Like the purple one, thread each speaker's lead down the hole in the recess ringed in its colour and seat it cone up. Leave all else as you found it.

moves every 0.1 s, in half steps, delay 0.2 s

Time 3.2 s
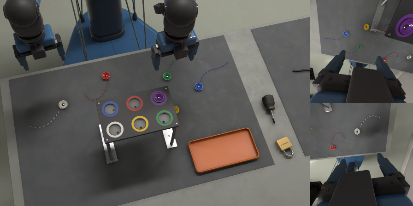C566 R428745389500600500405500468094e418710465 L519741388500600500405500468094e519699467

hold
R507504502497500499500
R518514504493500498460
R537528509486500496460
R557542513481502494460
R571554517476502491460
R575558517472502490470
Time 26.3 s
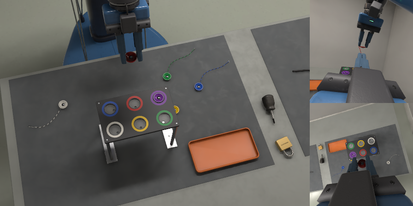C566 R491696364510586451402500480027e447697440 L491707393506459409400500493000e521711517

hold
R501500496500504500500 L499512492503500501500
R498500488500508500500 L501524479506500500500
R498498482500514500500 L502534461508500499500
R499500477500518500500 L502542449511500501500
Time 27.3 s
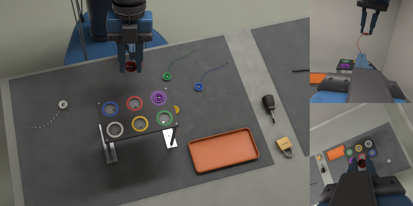C566 R491696356499587450400500501027e451693435 L492721376506470405400500493000e515710502

R498498480500516500500 L503524440511500501500
R499500485500512500500 L501516453509500501500
R499498492499508498500 L501508472506500500524
R499498498 L501502489
hold
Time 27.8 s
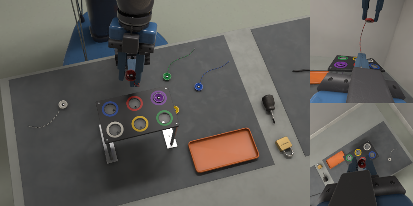C566 R491696351493587451401500514027e453690432 L493726362507479403400500493000e511708489

hold
hold
hold
L500502500503500501540
L501502502509500501500
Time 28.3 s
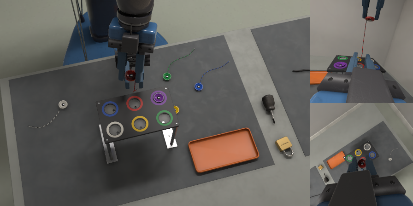C566 R491696351493587450401501515027e453690432 L493726362506479402400500493024e511708489

L502500506517500501500
L503498508521500501500
L500496506526502502500
L499498504526502502500
L499498504523502501500
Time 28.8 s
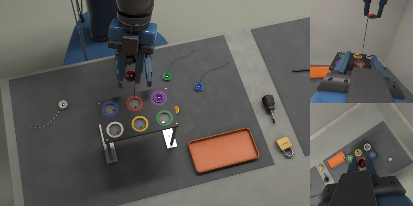C566 R491696351493587451401501515027e453690432 L493727363506496400400500494064e513709495

L501500502521502501500
L500498500521502501500
L500500500525502500500
L500502500528502501500
L499502498530502503500
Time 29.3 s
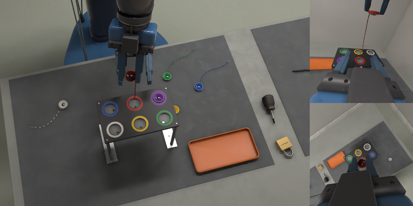C566 R491696351493587451401501515027e453690432 L493726363505515401400500495064e514709497

L499502496532502502500
L498500494532502500500
L500500494530504501500
L500500494521502501500
L501502496515502499500
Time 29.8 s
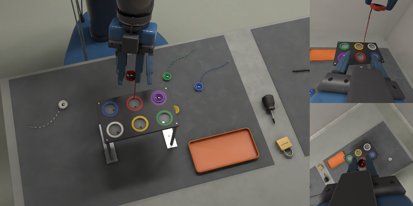C566 R491696351493587450401500515027e453690432 L493726362503542409400500497064e513709493

L499500498510500499500
L500500500504500501500
hold
hold
hold
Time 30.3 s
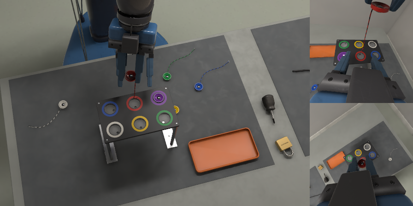C566 R491696351493587451401500515027e453690432 L493727361501551414400500499064e512707488

R500502500 L499502492504500501480
R500506500 L499504484508500499460
R500508500 L498504473510500499460
R500508500 L498506467511500501460
R500506500 L498502463507500502460
R500504500 L499502466504500501500
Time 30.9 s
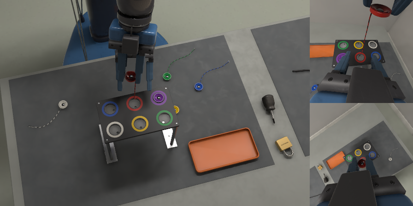C566 R491697351493587451401500515027e453690432 L493728358501556417400500499059e511706483

L500500475
L499498484502500499500
L500498494
hold
hold
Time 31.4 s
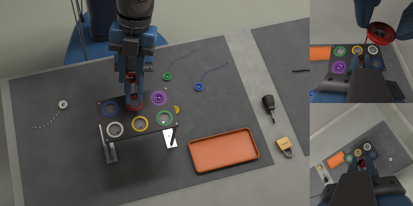C566 R491699351493587451401500515027e452690433 L492728350501559419400500499019e510702475

L500500500500500500481
hold
hold
hold
L498498501498500501500
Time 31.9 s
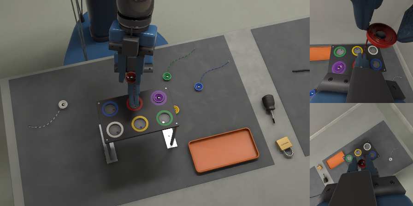C566 R491698351493587451401500515027e452690433 L493728350501559420400500499000e510702474

L498496501492500501500
L499496498483500499500
R501498502 L501496496477500499500
L501496497472500499500
L501496497470500499500
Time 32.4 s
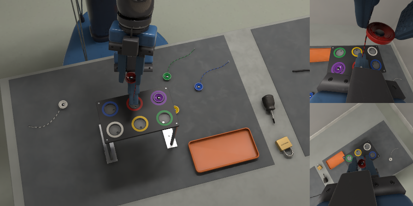C566 R491698351493587451401501515027e452690433 L492728349501554416400500498000e510703476

R501500502 L501498497473500501500
L499498496483500499500
L499498498491500499500
hold
hold
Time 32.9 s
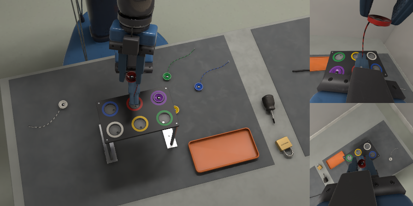C566 R491698352493587450401500514027e453691433 L493727348501533406400500498000e511705481

hold
hold
R504500501 L506500498
R510502499 L509502497
R509506497 L509508497
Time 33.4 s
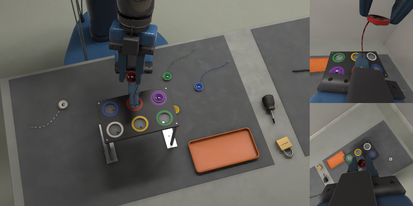C566 R491698351493587451401501515027e453691433 L493727348502532405400500498000e511705481

R508510497 L506510500
R504510499 L502508499
R500506500 L500506500
R497502499 L499504498
R499504498 L499504498
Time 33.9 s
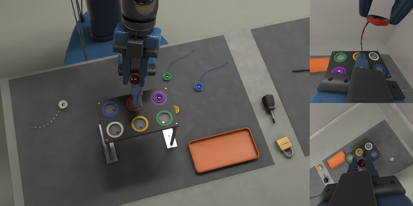C566 R493701351493587451401500515027e453690433 L495729347502532405400500498000e511705481

R500506500 L500506500
R499508503 L499508503
R499508504 L499510504
R499508504 L499508503500500500513
R499506503 L499504503
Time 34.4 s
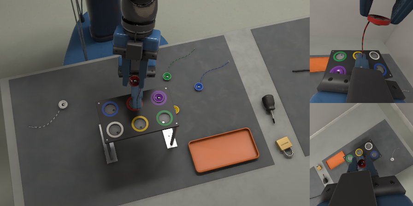C566 R493702351493587451401501515027e452691434 L494731347502532405400500498000e511705481

hold
hold
L500500500
hold
hold
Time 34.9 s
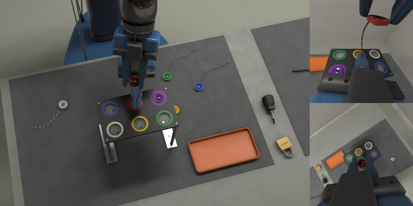C566 R493703351493587451401501515027e452691434 L494732348502532405400500498000e511705481

hold
hold
hold
L499498503500500500531
R498502501 L499498515
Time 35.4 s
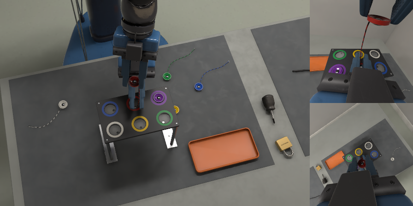C566 R493703351493587451401500515027e452691434 L494732348502532405400500498013e511705481

R495506504 L499496530504500501500
R494510506 L499490542513500500500
R492510507 L495480548519500500500
R493510504 L494478544523500501500
R495508504 L494480533523500501500
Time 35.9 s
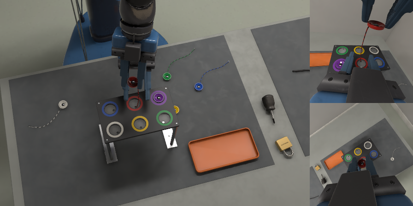C566 R492705352493587451401500515027e451692435 L494730355502538407400500498044e512707486

R496506501 L496488520517500501500
L499494509509500501500
hold
R500500500 L500498500502500499500
L500500500
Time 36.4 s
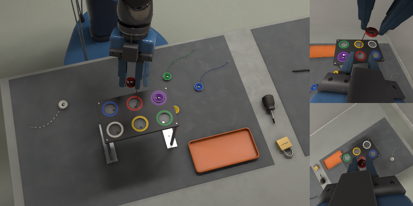C566 R490707352493587451401501515027e450694436 L493727361501551414400500499044e512708489

hold
hold
hold
hold
hold
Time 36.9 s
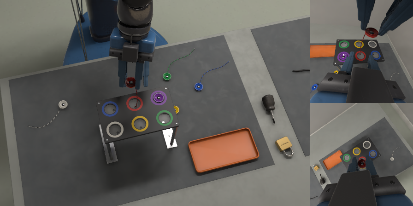C566 R490707352493587450401501515027e450694436 L493727361501552414400500499044e512707488

hold
hold
hold
hold
R498506501500506500500 L500500506
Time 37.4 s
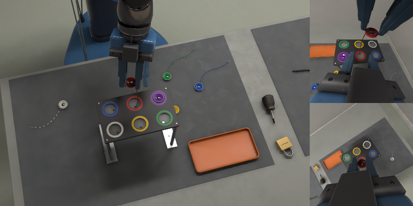C566 R490707352493587451401500515027e450694436 L493727361501552414400500499044e512707488

R496512501500512500500 L500504513498502501500
R497522499499520503500 L501508523498506501500
R503532495498528501500 L502508533500506500500
R503538497500532500500 L506504536500508500500
R500540500500534500500 L508504537498510501500
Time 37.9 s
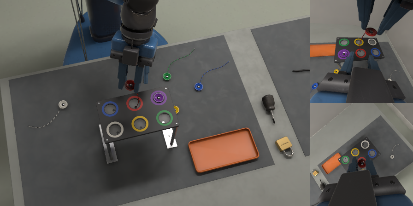C566 R490711352487586451403500526027e451693436 L493728365499551414400500501044e513708491

R501540502500536500500 L511502539500510500500
R499540504500536500500 L511500539500508500500
R499540504500534500500 L512498536500508500500
R499540504498534501500 L514498535500510500500
R501540504499534498500 L514498535500510500500
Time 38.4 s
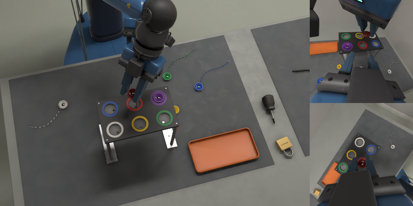C566 R490723352470586460419500559027e456690434 L496728376491551414401500510044e517710504

R501540504499534498500 L514498535500510500500
R501532504500530500500 L510498530500508500500
R501524504500522500500 L508498523500506500500
R499514503500512500500 L504500513
R498506501500506500500 L502498506
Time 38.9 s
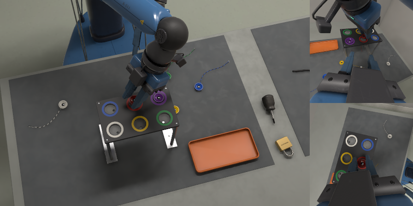C566 R490733353459586469440500580027e460684430 L499728385484551416402500519044e519711513

hold
R500500500
hold
hold
R500500500
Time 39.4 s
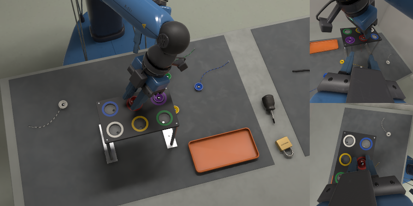C566 R490734353458586470442500581026e461683429 L500728386484551416402500519044e519711514

hold
hold
hold
hold
hold
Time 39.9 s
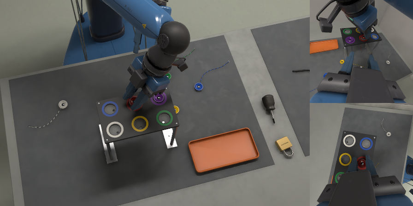C566 R490734353458586470442500581026e461683429 L500728386484551416402500519044e519711514

R500502500
R500508500
R500510500
R500508500
R500504500
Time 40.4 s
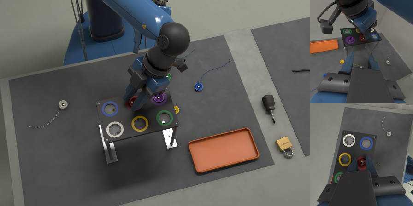C566 R490735353458586470442500581027e461683429 L500728386484551416402500519044e519711514

hold
hold
R500500500500500500511
hold
hold
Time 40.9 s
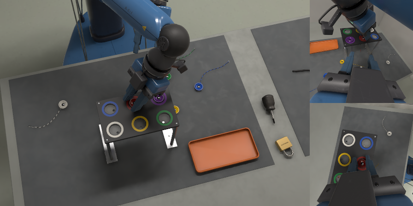C566 R490736353458586470442500581026e461683429 L500728386484551416402500519044e519711514

hold
hold
hold
hold
hold
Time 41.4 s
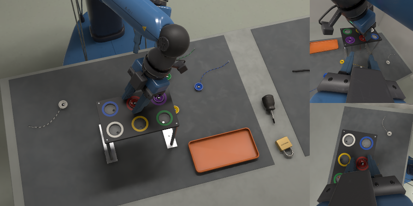C566 R490736353458586470442500581037e461683429 L500728386484551416402500519044e519711514

hold
hold
hold
L503506501502506499500
L505512503504512499500
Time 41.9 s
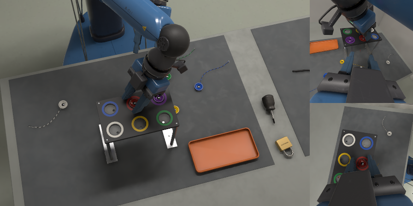C566 R490736353458586470442500581037e461683429 L500728386484551416402500519044e519711514

L508520504508520497500
L508526506509528497503
L511530507509532497500
L511532507509534497500
L511534507509536495500
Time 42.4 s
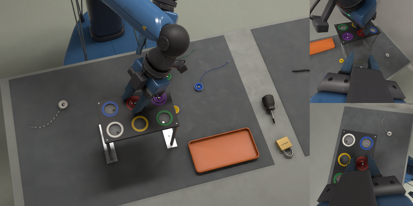C566 R490736353458586470442500581037e461683429 L502734387468557424408500539044e519711511

L511532507508536493500
L511534509508534493500
L511534509508534493500
L511532509508536493500
L511532509508534493500
